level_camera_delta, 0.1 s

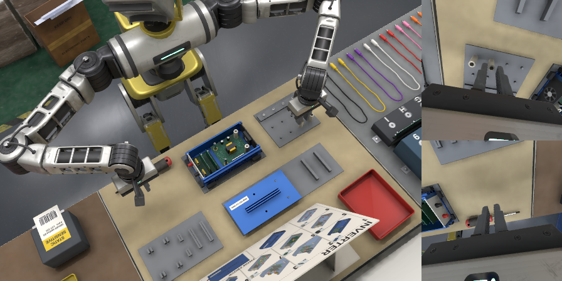R -263 1035 388, 0 100 0, -85 0 -53, 11. L 221 1099 641, 0 100 0, -85 -1 -52, 19. Base. Camera 1155, -6 89 46, 100 7 0

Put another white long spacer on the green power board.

R500500500 L501513500500500500500 B500500500
